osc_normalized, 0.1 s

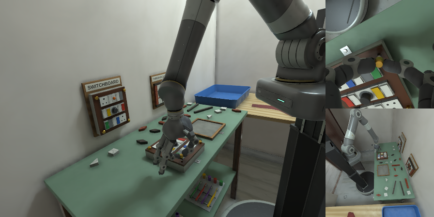R 488 37 887, -7 -3 -100, 92 37 -7, 10, tips 0 -19 158, 30 97 176, 0 15 160, -30 98 175. Base. Camera 532 603 1291, 2 -94 -33, -100 0 -8

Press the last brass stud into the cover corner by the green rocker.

[-0.001, -0.001, -0.014, 0.000, 0.000, 0.000, 1.00, 0.000, 0.000, 0.000, 0.000, 0.000, 0.000, 0.000, 0.000, 0.000, 0.000, 0.000, 0.000, 0.000, 0.000, 0.000]
